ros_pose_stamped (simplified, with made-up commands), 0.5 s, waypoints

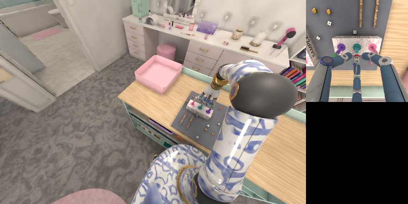R 522 112 143, 2 -1 -100, 51 86 0, 29, tips 0 -23 147, 19 11 147, -19 11 146. Base. Camera -1 190 716, 47 31 -83, 55 -83 0
pose: {position: {x: 0.5219, y: 0.1123, z: 0.1428}, orientation: {x: 0.266, y: 0.964, z: -0.001, w: 0.010}}
gripper: {position: 0.0285}
thumb: {thumb_x: 0.0000, thumb_y: -0.0225, thumb_z: 0.1469}
index: {index_x: 0.0188, index_y: 0.0110, index_z: 0.1468}
middle: {middle_x: -0.0195, middle_y: 0.0113, middle_z: 0.1464}
base: {forward: 0.0000, left: 0.0000, turn_left: 0.000}

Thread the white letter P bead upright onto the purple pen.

pose: {position: {x: 0.5185, y: 0.1001, z: 0.1900}, orientation: {x: 0.259, y: 0.966, z: -0.001, w: 0.010}}
gripper: {position: 0.0291}
thumb: {thumb_x: 0.0000, thumb_y: -0.0219, thumb_z: 0.1469}
index: {index_x: 0.0198, index_y: 0.0109, index_z: 0.1468}
middle: {middle_x: -0.0197, middle_y: 0.0113, middle_z: 0.1464}
base: {forward: 0.0000, left: -0.0001, turn_left: 0.000}
